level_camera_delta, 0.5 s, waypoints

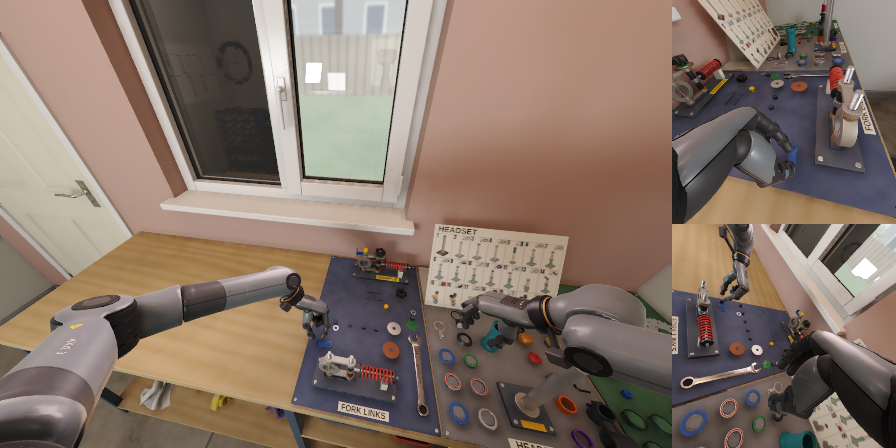R 331 498 275, 0 100 0, -53 -1 85, 39, tips 17 19 124, 26 74 125, 6 75 125, -15 74 121. L -57 680 367, 4 89 -45, -92 -14 -36, 4, tips 17 -32 123, 25 -61 124, 6 -44 75, -13 -40 67. Base. Camera 729, 0 58 81, 100 0 0

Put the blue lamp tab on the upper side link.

R500500500500500500501t500500500i500501500m500499500r500500500 L498530499500499500499t501499500i500500500m500500500r500500500 B500500500
